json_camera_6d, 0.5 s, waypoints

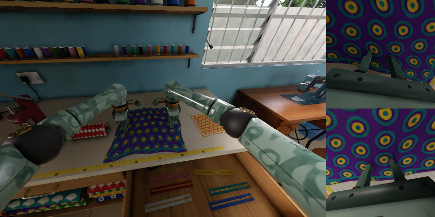R 45 82 630, 0 81 58, -16 -57 80, 45. L -204 102 602, 1 82 58, 17 57 -81, 43. Base. Head -10 35. Camera 588, 0 -82 -57
{"right": {"position": [0.045, 0.082, 0.630], "rotation": [-0.986, 0.096, -0.133, -0.164, -0.574, 0.802], "gripper": 0.045}, "left": {"position": [-0.204, 0.102, 0.602], "rotation": [0.986, -0.101, 0.133, 0.167, 0.568, -0.806], "gripper": 0.043}, "base": [0.000, 0.000, 0.000], "head": [-0.174, 0.612]}

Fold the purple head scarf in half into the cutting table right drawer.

{"right": {"position": [0.045, 0.086, 0.634], "rotation": [-0.986, 0.096, -0.133, -0.164, -0.574, 0.802], "gripper": 0.045}, "left": {"position": [-0.204, 0.107, 0.606], "rotation": [0.986, -0.101, 0.133, 0.167, 0.568, -0.806], "gripper": 0.043}, "base": [0.000, 0.000, 0.000], "head": [-0.176, 0.612]}
